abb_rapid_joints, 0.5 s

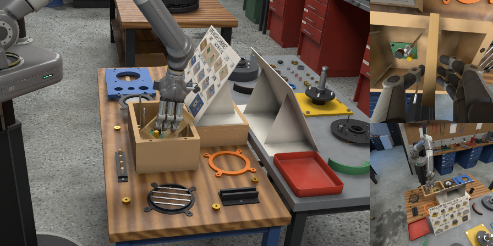R joints -76 54 -27 97 17 55 59, 356 426 937, -10 -14 -98, 76 -65 2, 24, tips 0 -25 175, 30 28 179, 0 23 178, -30 24 178. Torso joints 918. Base. Camera 1244 -690 1694, -51 72 -47, 80 60 5
MoveAbsJ [-75.9,54.2,-27.4,97.5,16.6,54.7,58.7], vmax, fine, tool0;
g_MoveTo 24.4;
Set_thumb [0.0,-24.6,175.5];
Set_index [30.3,27.6,178.8];
Set_middle [0.0,23.1,178.1];
Set_ring [-30.3,23.8,178.3];
Set_torso [917.9];
Set_base [0.0,0.0,0.0];

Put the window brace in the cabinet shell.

MoveAbsJ [-76.4,52.5,-28.1,98.0,15.2,56.3,58.7], vmax, fine, tool0;
g_MoveTo 25.1;
Set_thumb [0.0,-24.8,175.5];
Set_index [30.3,23.7,178.6];
Set_middle [0.0,22.8,178.4];
Set_ring [-30.3,24.0,177.8];
Set_base [-0.2,0.0,0.0];
